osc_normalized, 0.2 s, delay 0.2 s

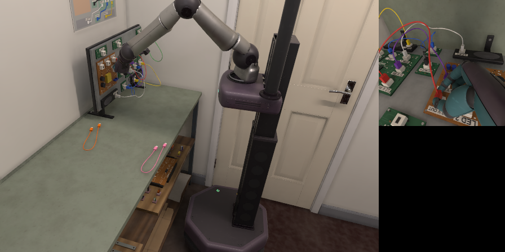R 700 -97 1144, 67 -74 -1, -4 -2 -100, 5, tips 16 33 124, 16 59 125, 6 45 62, -10 43 56, -22 42 51. Base. Camera 120 1258 1667, 11 -84 -53, -98 -17 7

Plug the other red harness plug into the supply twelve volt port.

[0.001, -0.002, -0.001, 0.000, 0.000, 0.000, 1.00, 0.000, 0.000, 0.000, 0.000, 0.000, 0.000, 0.000, 0.000, 0.000, 0.000, 0.000, 0.000, 0.000, 0.000, 0.000, 0.000, 0.000, 0.000]
